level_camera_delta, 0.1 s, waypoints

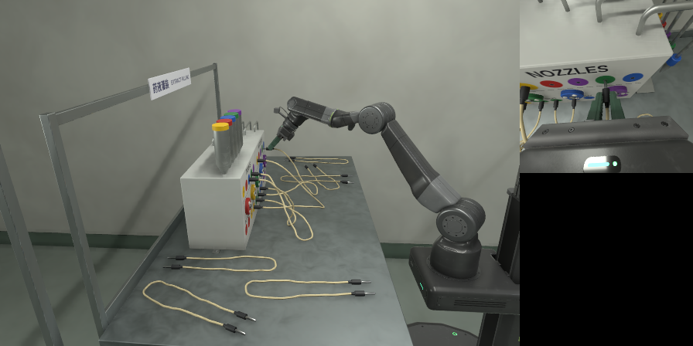R 29 471 1570, -65 75 9, 13 -1 99, 13. Base. Camera 686, -2 36 93, 100 5 0

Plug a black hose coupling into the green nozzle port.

R478499503499500500488 B500500499
